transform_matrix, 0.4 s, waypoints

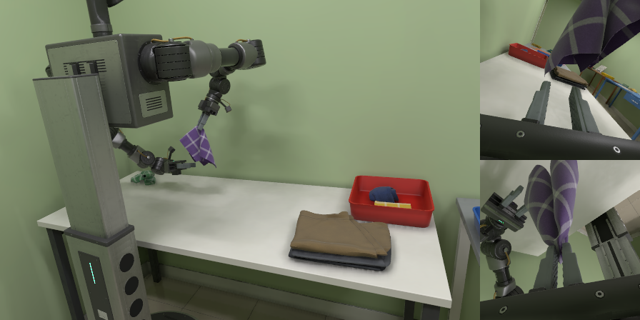R 444 -47 346, -49 30 -82, -52 -86 0, 9. L 449 35 155, -3 -99 11, -98 5 20, 28. Base. Camera -743 -928 636, 83 48 -30, 48 -87 -8
right matrix: 0.700 -0.517 -0.492 0.444 -0.421 -0.856 0.300 -0.047 -0.577 -0.003 -0.817 0.346; gripper: 0.009
left matrix: 0.204 -0.978 -0.032 0.449 0.106 0.055 -0.993 0.035 0.973 0.199 0.115 0.155; gripper: 0.028
base: 0.000 0.000 0.000

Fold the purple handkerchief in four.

right matrix: 0.700 -0.517 -0.492 0.444 -0.421 -0.856 0.300 -0.047 -0.577 -0.002 -0.817 0.346; gripper: 0.005
left matrix: 0.069 -0.997 0.016 0.473 0.120 -0.007 -0.993 0.019 0.990 0.071 0.119 0.158
